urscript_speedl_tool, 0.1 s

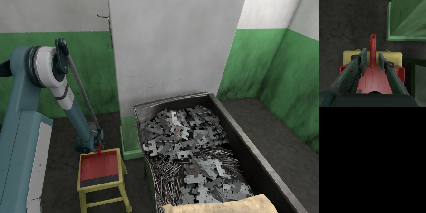R -381 1085 856, -8 94 33, 97 0 24, 44. Camera 1561, 3 63 78, 100 -6 0

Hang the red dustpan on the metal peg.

speedl(in_tool([-0.021, 0.002, 0.036, 0.00, 0.00, 0.00]), a=5)
rq_move(187)
